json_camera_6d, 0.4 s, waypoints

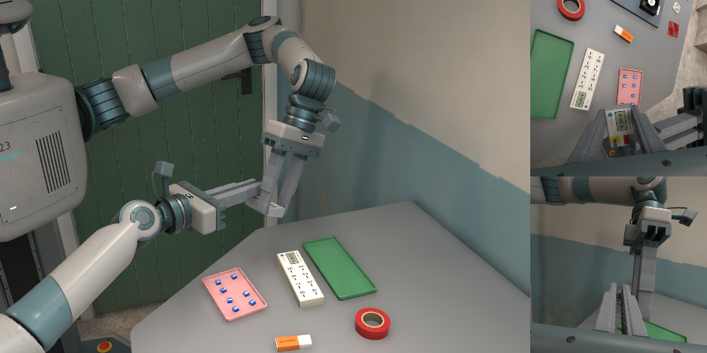R -24 22 969, 74 -23 63, 67 33 -67, 9. L 14 61 962, -30 94 15, -68 -10 -73, 44. Camera 1492, -1 -89 -45
{"right": {"position": [-0.024, 0.022, 0.969], "rotation": [0.050, -0.917, -0.397, 0.668, 0.326, -0.669], "gripper": 0.009}, "left": {"position": [0.014, 0.061, 0.962], "rotation": [0.668, 0.320, -0.672, -0.681, -0.100, -0.725], "gripper": 0.044}}

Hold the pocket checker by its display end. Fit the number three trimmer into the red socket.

{"right": {"position": [-0.026, 0.031, 0.970], "rotation": [0.050, -0.916, -0.398, 0.668, 0.327, -0.669], "gripper": 0.000}, "left": {"position": [0.014, 0.061, 0.962], "rotation": [0.668, 0.321, -0.671, -0.681, -0.099, -0.725], "gripper": 0.034}}
